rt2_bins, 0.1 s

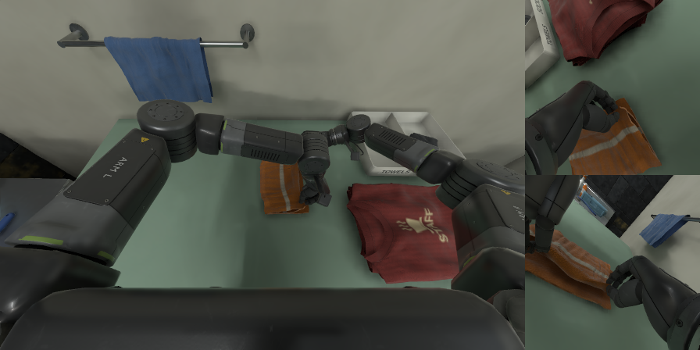R 512 -138 48, 2 41 -91, 4 91 41, 0, tips 18 46 120, 22 61 126, 5 60 126, -12 53 122, -28 55 110. L 329 -134 48, -4 40 -91, -9 91 41, 2, tips 17 -43 122, 20 -60 126, 4 -58 125, -13 -53 122, -27 -55 109. Base. Head 0 54. Camera 83 -2 575, 55 0 -84, 0 -100 0

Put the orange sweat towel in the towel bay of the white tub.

0 129 127 128 128 128 128 254 128 128 128 128 128 128 128 128 128 128 128 128 128 128 128 128 127 128 128 128 128 255 128 128 128 128 128 128 128 128 128 128 128 128 128 128 128 128 128 128 128 128
